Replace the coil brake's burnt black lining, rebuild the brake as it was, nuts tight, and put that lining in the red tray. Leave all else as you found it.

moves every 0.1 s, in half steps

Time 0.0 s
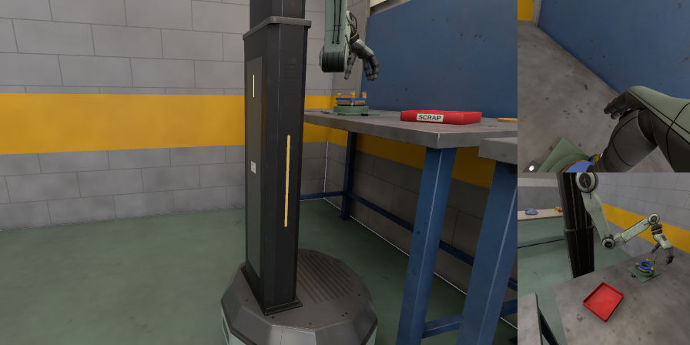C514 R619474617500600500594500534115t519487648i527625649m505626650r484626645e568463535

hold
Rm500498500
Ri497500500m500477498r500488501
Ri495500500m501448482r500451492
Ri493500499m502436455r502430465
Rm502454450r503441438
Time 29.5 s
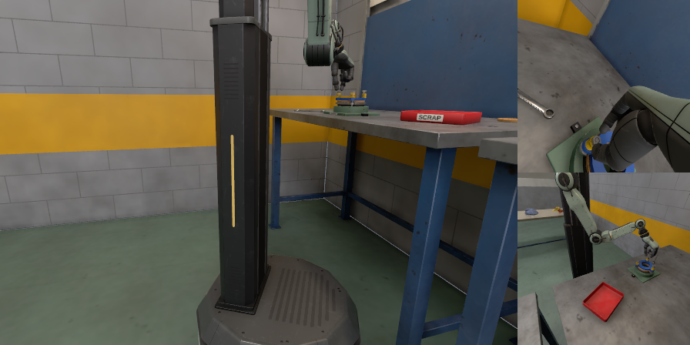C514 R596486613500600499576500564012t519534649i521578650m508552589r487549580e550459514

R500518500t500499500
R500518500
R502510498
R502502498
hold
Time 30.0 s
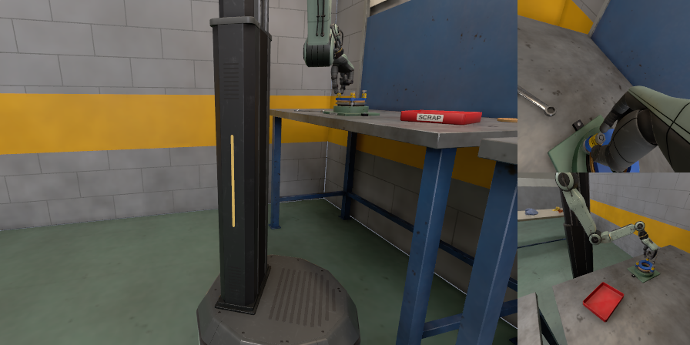C514 R596490613500600500577500564013t519534649i521579650m508552589r487549580e550460513

hold
hold
R500500500500498500500
hold
R500498498
hold
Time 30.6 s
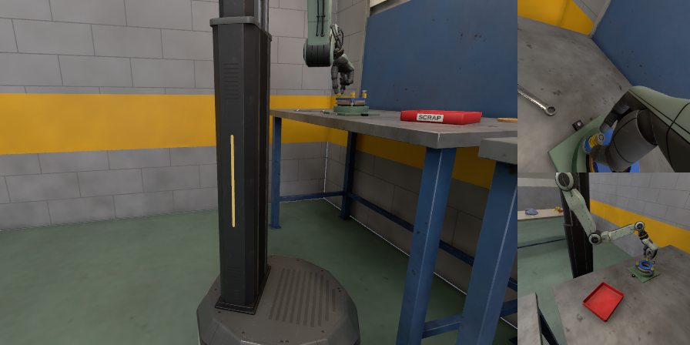C514 R596490613500600500576500565013t519534649i521579650m508552589r487549580e550460512

hold
hold
Rt500504500i500496500
R500500500500496500500t500505500i500495500
R500500500500494500500t500505500i500494500
R500500500500492500500t500505500i501494500
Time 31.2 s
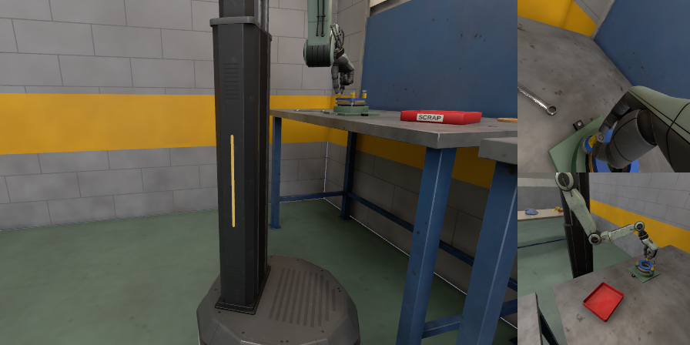C514 R596489613500600500574500567006t519538649i521575651m508552589r487549580e550460512

R500500500500482500500t500504500i500499500
R500500500500468500500t500504500
R500500500500452502500t500506498i501490497
R500500500500438502500t502520492i504475491m500500497r500500497
R502500500502432500500t504533485i507463483m500500496r500500496
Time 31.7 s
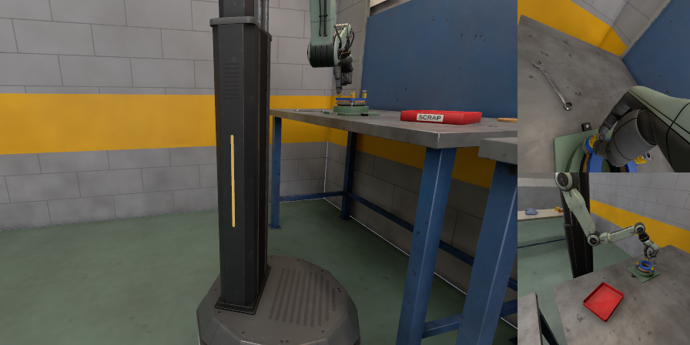C514 R596490613500600500539500592001t520542648i521572650m508552588r487549578e553461510

R502500500502432500500t504536483i508460480
R500498500500430502500m500500496r500500497
R500500500500428502500t505536483m500500496r500500497
R502500500500428502500m500500496r500500497
R502500500498426502500i507463481m500500496r500500497
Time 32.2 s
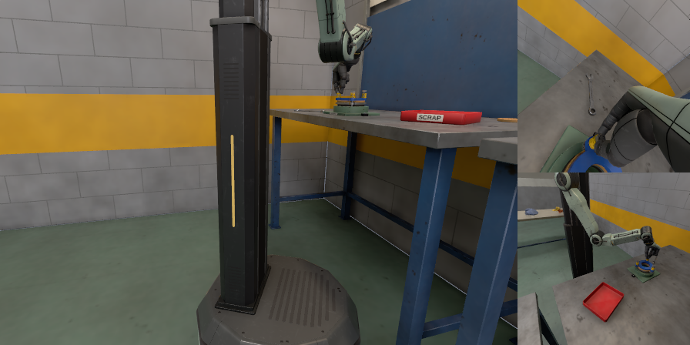C514 R596490613500600500472500596000t517542648i522571650m508553582r487549573e563456514

R500500500498424500500t508537483m500500496r500501497
R500500502500424500500
R500500502500424502500m500500497r500501497
R500500502498426502500
R500500502498442500500m500501498r500501498
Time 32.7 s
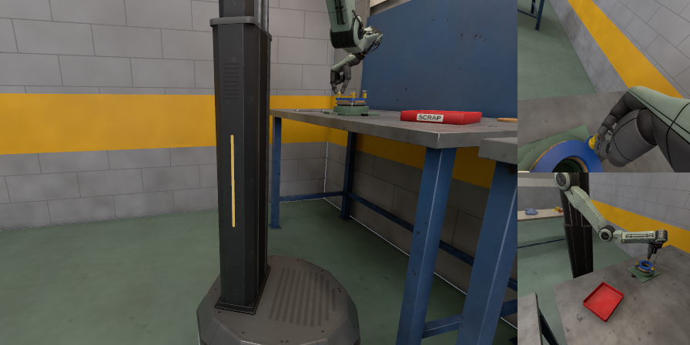C514 R596490613500600501416500554001t518542648i522571650m508553577r487550569e575442529

R500498500498472500500
Rm500501499r499502499
hold
hold
hold
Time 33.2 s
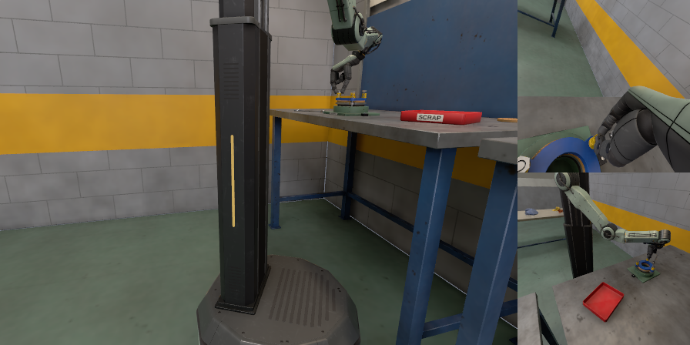C514 R596490613500600500412500548001t518542648i522571650m508554576r486552567e577439532

Rt506527489i504473488
Rt502508498i501492498
R498500500t500499500i499500500
Ri498501500
Rt501500500i499501500
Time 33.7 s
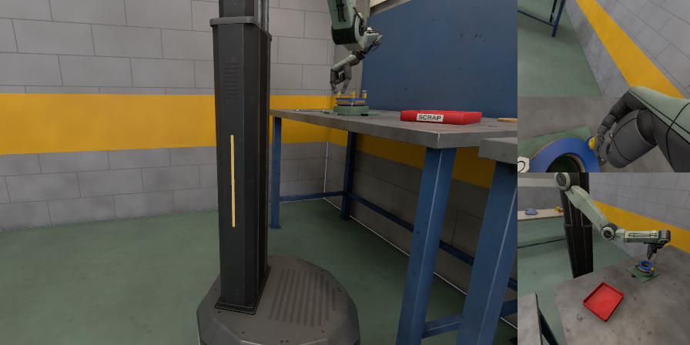C514 R596489613500600500412500548005t517539648i523573651m508554576r486552567e577439532

Rt501500500
R500500500t501498499i498503499
Rt502493500i498507499m500500502r500498504
Rt502489500i497511499m500499508r500499506
Rt501489500i498511500m500499506r500499506
Rt501490500i499511500m500497506r501499506
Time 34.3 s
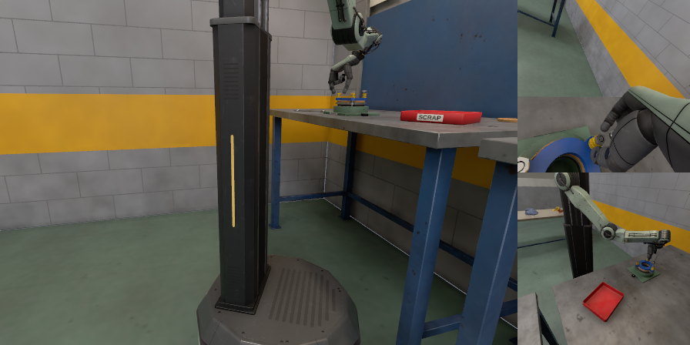C514 R596489613500600500412500548020t519529648i520583650m508553582r486551573e577439532

Rt501490500i500510500m500499505r501498505
Rt500491500i500508500m500500506r501498505
Rr500499503
Rm500501503
hold
R502500498
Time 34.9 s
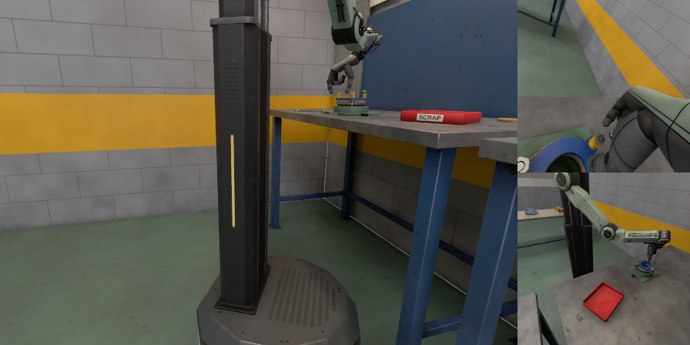C514 R596490613500600500412500548037t519518648i520594650m508552589r487548579e577439532

R513500492
R522498485
R524498485
R520500484
R509500477500510500500
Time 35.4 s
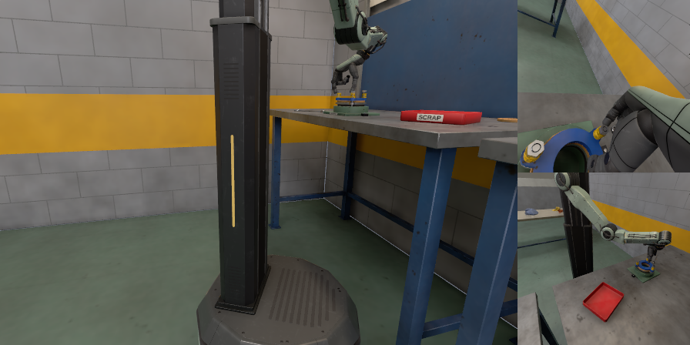C514 R601489610500600500412500548038t519518648i519596650m508553590r487548579e579438531

R501500472500518500500
R505500469500520500500i500496500
R513500472500522500500i500494500
R522500483500522500500i500493500
R526500499500522498500i500493500
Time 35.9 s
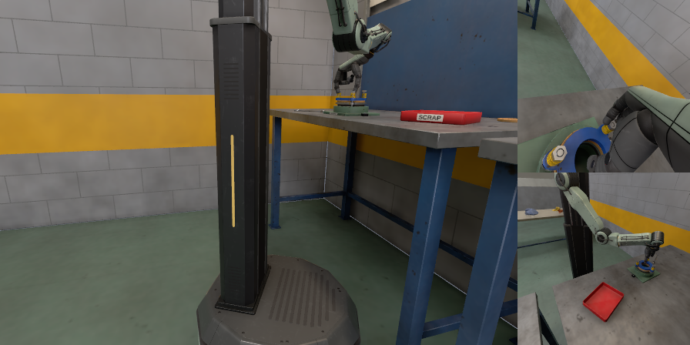C514 R602489603499600500423499563040t519517648i521599650m508553590r487548579e577446522

R523502511500524498500i499491500
R517500522500526498500
R499502524500524500500i498501500
R484502520500522500500i498504500
R471500511500522500500i499505500
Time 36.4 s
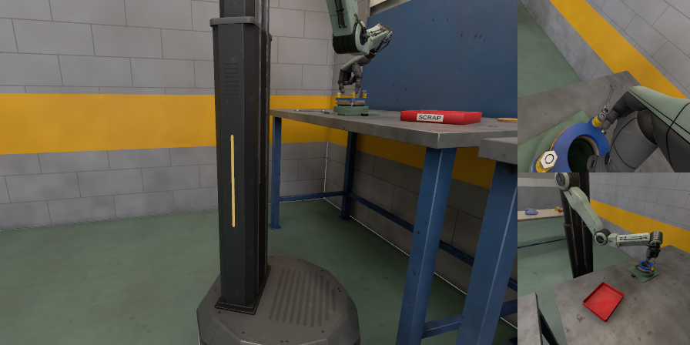C514 R605489608500600500438500579034t519517648i519588650m508553590r487548579e575448520

R462500504500522500500i499507500
R461502492500520500500i499508500
R459502478500518500500i500504500
R472500469500520500500
R488500467500520500500i501497500
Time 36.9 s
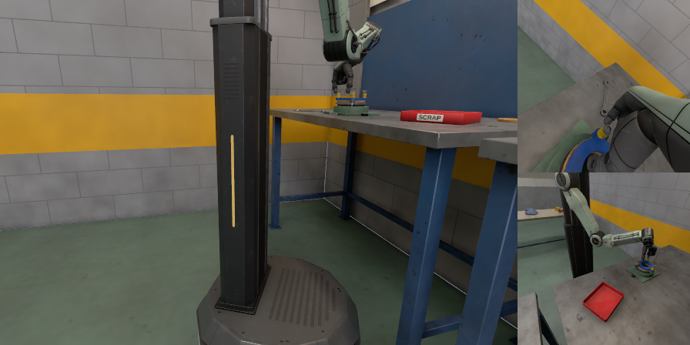C514 R596489605500600500456500590039t519517648i518599650m508553590r487548579e566456513

R505500471500520500500i501496500
R514502480498522500500i501495500
R521502492498522500500i500494500
R526500501500522500500i498492499
R525500511500524498500i497494499
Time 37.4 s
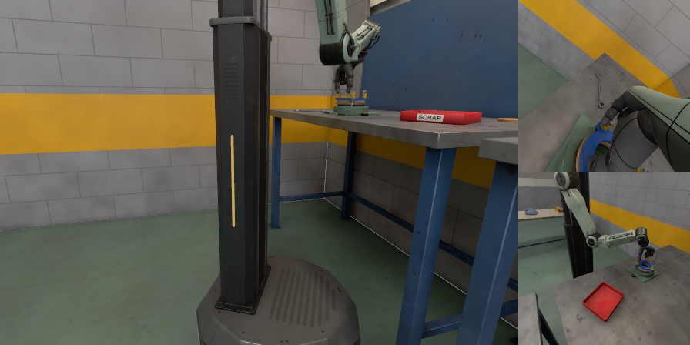C514 R598489600499600500474500597036t519517648i523591650m508553590r487548579e563459507

R519500522500526498500
R497502528500524500500i497504500
R481500528500522500500i497506501
R468498518500522498500i498505501
R461500508500520498500i499505501
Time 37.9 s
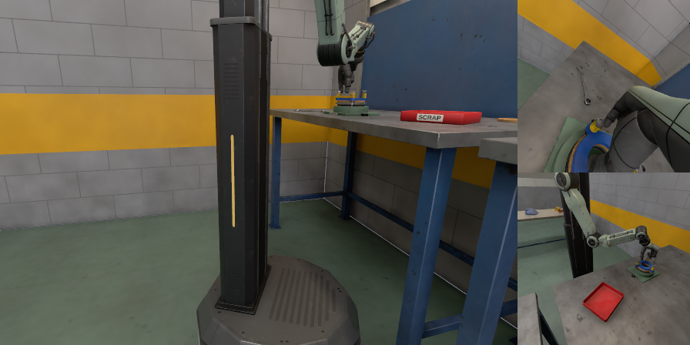C514 R598489606500600500497500600038t519518648i518596650m508553590r487548579e560460508

R459502497500518500500
R466500486500520500500
R477500476500522500500i501495499
R489500473500520500500i501493499
R503502475500520500500i501491499
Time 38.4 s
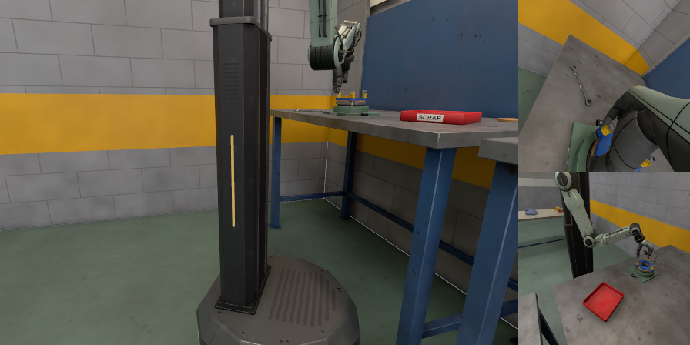C514 R590489603500600501516499599040t519517648i520599650m508553590r487548579e552464502

R516502480498522500500i500492499
R523500493498524500500
R521500506500524500500i499500500
R512500519500522498500i499502501
R503500526500520498500i499504501
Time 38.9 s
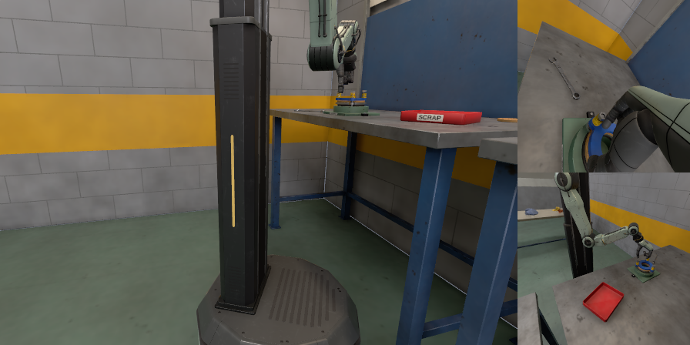C514 R595489602500600500537500593033t519517648i520587649m508553590r487548579e551464501

R493500529500520500500i499507501
R482502532500520500500i499509501
R469502528500520500500i500508501
R460500519500520500500i501503500
R462498502500520500500i501498500
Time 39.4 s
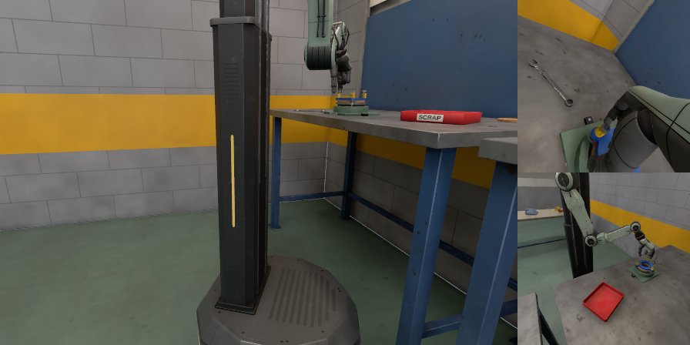C514 R590489608500600500556500583040t519518648i518601650m508553590r487548579e549463505

R470498487500520500500i501496500
R482500480500520500500i501495500
R493502477498520500500i500494500
R506502479498522500500i499494500
R516500484498524500500i498496499
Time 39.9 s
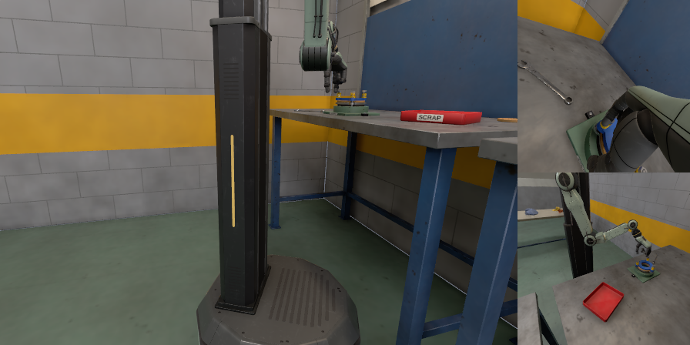C514 R585489605500600500571500571036t519517648i521592650m508553590r487548579e545464503

R523500493500522500500i498500499
R523500507500522500500i498503500
R519500522498522500500i498505500
R513500529498518500500i499506501
R514500521500510500500i499507500
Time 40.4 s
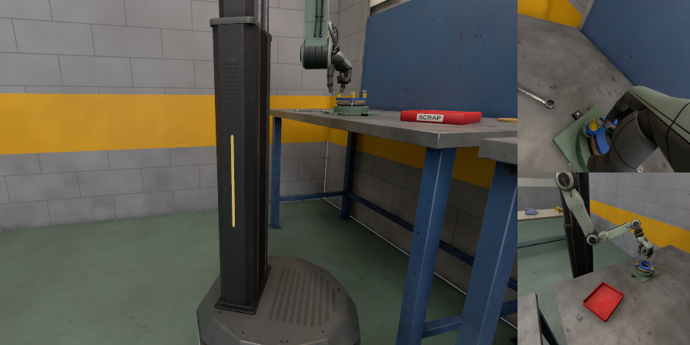C514 R591488606500600500584500554036t519517648i519592650m508553590r487548579e547462509

R517502508i500505500
R512500499i501501500
Ri501499500
hold
hold
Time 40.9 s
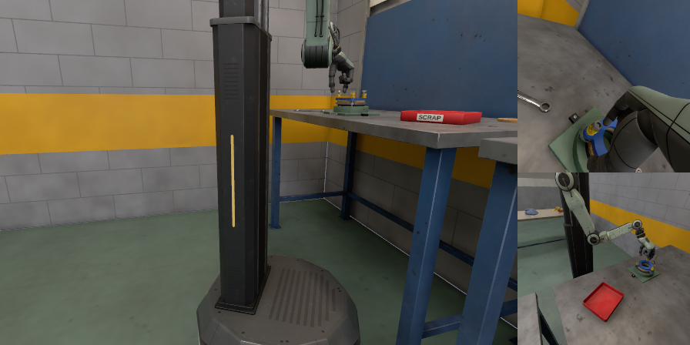C514 R593489607500600500585500553038t519517648i519596650m508553590r487548579e547461510

R496500496i500499500
R493500491
R487500493
R484500502
R488500515
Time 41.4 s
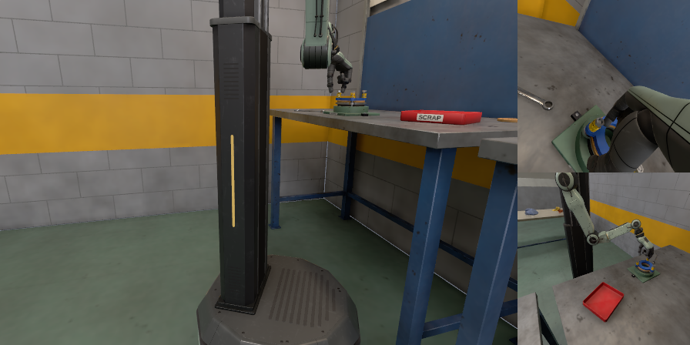C514 R591489606500600500585500553038t519517648i519595650m508553590r487548579e546462509

R491500525
R485500526
R478500519i502495500
R472500505
R471498493i502492500
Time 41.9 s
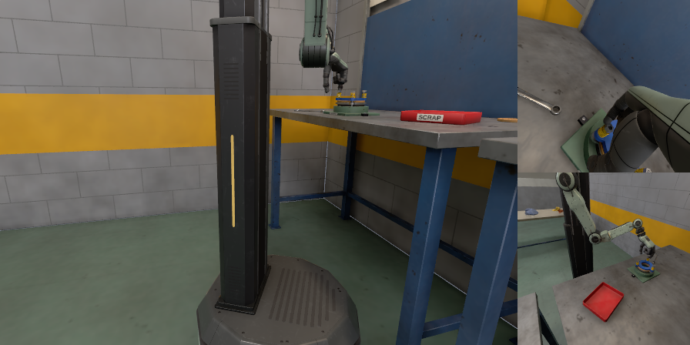C514 R587489611500600500585500553040t519517648i520600650m508553590r487548579e545461512

R478498480500500500500i501491500
R489500473i500493500
R503502472i499497500
R513500476i499501500
R519500486i499503500
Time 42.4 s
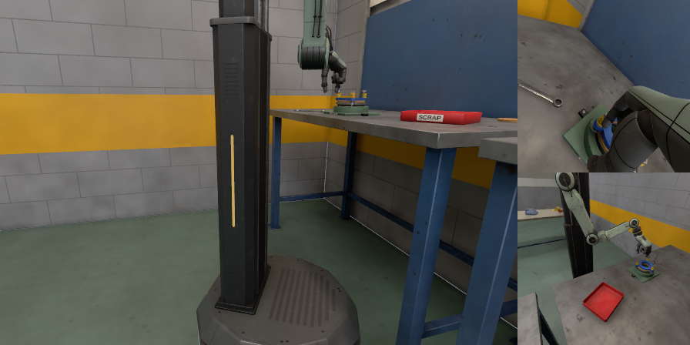C514 R585488605500600500584500554035t519517648i520590650m508553590r487548579e544463507

R524500495i499505500
R525500507i499507500
R522500518i499508500
R513500529i500510501
R502502534i500511501
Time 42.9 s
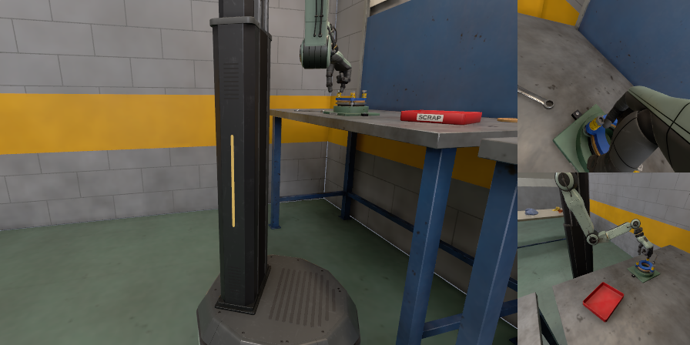C514 R591488606500600500585500553037t519517648i518595650m508553590r487548579e546462509

R485500532i501505500
R476498519i501500500
R474498503i501497500
R475498495i500496500
R480500498i500493500
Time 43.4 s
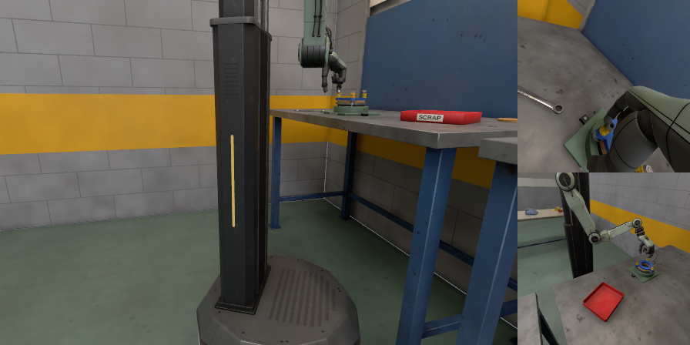C514 R585488611500600500585500553041t519517648i520602650m508553590r487548579e545461512

R491500505i500492500
R527500503i500494500
R558500499
R548500497i499500500
R521500494
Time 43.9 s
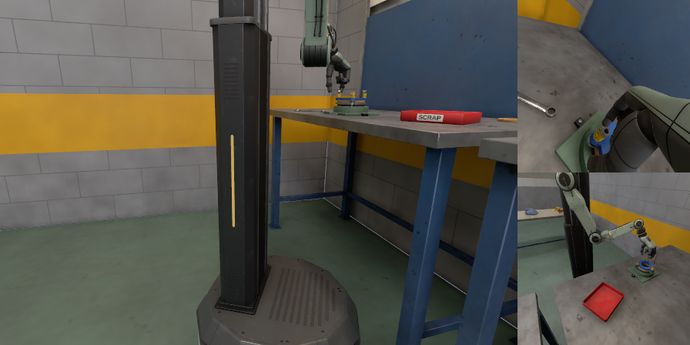C514 R592488612500600500584500554037t519517648i520594650m508553590r487548579e547460513

hold
hold
hold
hold
R502500480
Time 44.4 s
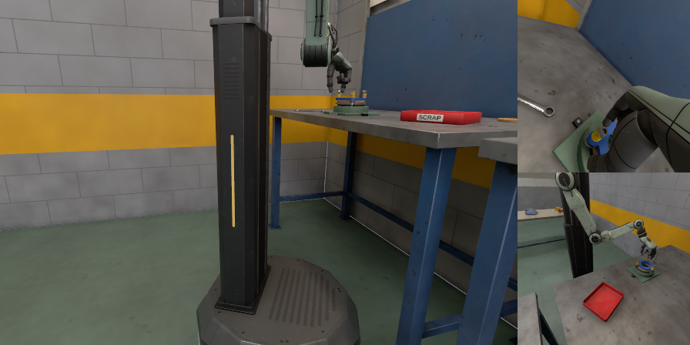C514 R592488611500600500585500553037t519517648i519594650m508553590r487548579e547460513

R500500464
R493500477
R486500498
R488500515
R491500525
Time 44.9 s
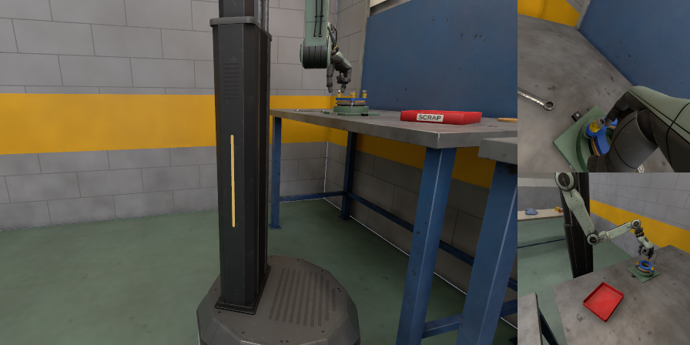C514 R591488607500600500585500553038t519517648i518596650m508553590r487548579e546462510

R485498526i502498500
R478500519i502495500
R472500505
R471498495i501492500
R478500499
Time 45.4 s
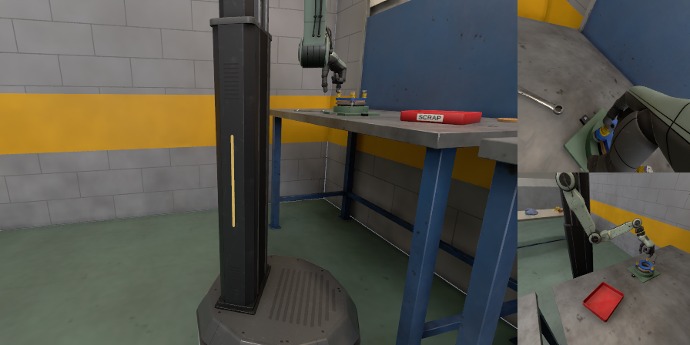C514 R585488611500600500584500554038t519517648i520597650m508553590r487548579e545461512

R493500505i500493500
R529500505i499500500
R560500499i499502500
R546500497i499504500
R517500494
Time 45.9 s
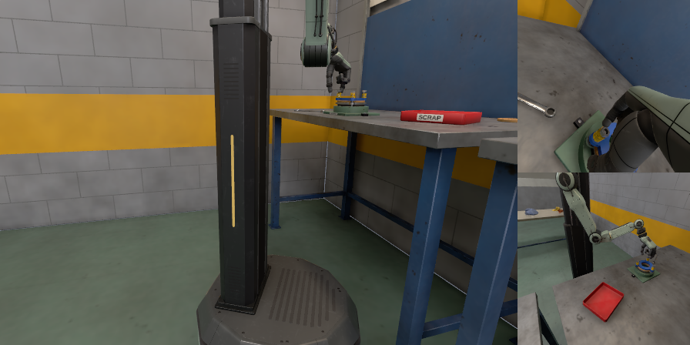C514 R592488612500600500584500554036t519518648i519594650m508553590r487548579e547460513

hold
hold
hold
hold
R502502500
